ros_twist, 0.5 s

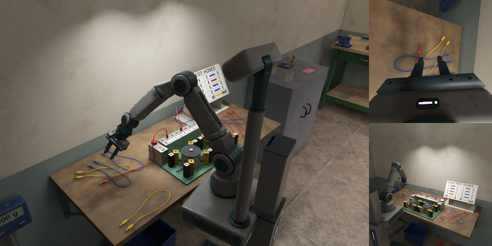R 641 156 167, 39 38 -84, 91 -5 40, 35. Base. Camera -320 988 1094, 45 -73 -52, -85 -53 1

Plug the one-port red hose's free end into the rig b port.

twist: {linear: {x: 0.029, y: 0.063, z: -0.170}, angular: {x: 0.62, y: 0.53, z: -0.54}}
gripper: {position: 0.035}
cmd_vel: {linear: {x: 0.000, y: 0.000}, angular: {z: 0.000}}
